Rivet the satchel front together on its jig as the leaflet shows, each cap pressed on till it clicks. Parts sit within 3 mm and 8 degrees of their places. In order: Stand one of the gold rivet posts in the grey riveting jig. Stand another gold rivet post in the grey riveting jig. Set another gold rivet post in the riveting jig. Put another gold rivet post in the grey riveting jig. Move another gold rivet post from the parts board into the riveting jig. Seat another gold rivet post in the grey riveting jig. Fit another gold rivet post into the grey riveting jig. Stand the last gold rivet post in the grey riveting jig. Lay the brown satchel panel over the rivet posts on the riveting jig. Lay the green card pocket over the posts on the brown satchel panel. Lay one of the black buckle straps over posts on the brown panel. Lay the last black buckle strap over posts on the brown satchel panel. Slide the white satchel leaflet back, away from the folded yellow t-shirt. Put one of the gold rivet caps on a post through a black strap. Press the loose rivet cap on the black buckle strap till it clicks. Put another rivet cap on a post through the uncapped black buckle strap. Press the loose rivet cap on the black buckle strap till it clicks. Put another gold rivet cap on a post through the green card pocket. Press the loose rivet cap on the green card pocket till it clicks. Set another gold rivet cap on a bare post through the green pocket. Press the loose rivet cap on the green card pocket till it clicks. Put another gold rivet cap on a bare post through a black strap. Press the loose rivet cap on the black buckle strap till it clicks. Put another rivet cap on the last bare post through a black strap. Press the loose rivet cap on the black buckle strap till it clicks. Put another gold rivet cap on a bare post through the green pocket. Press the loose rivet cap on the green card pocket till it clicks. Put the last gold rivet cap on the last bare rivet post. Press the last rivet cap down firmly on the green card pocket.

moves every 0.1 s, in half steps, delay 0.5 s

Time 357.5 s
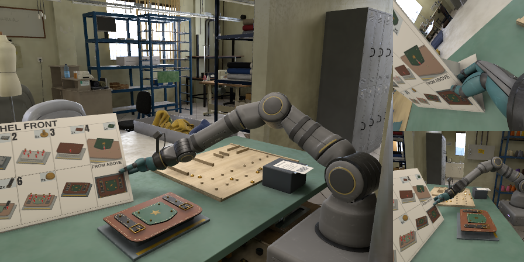C513 R441591478417513446458550576000t513532603i518543604m504543605e560540463

R526498550500494500500
R524498550500494500500
R524498550500494500500
R524498548500494500500
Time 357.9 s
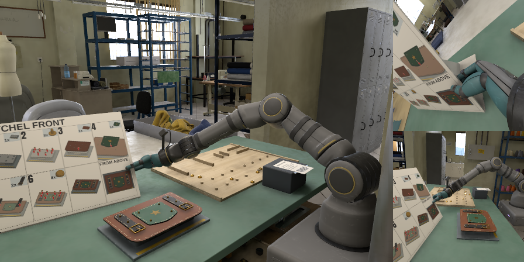C513 R446591486419512443455549574000t513532603i518543604m504543605e561540464

R524498548500494500500
R524498548500494500500
R524500548498494500500
R524500548498494500500
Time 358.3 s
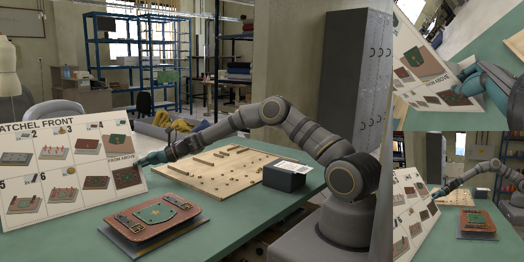C513 R449591494421512440453549573000t513532603i518543604m504543605e561542465

R524498550500494500500
R522498549500494500500
R519498539500494500500
R514500527
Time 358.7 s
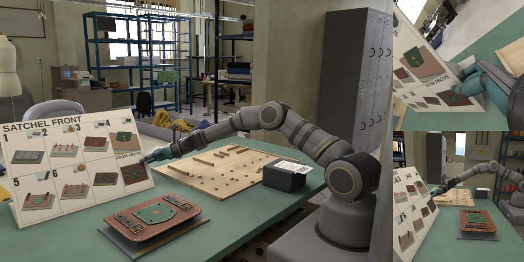C513 R453591503423513437450549571000t513532603i518543604m504543605e561545467

hold
hold
Ri499492497
hold
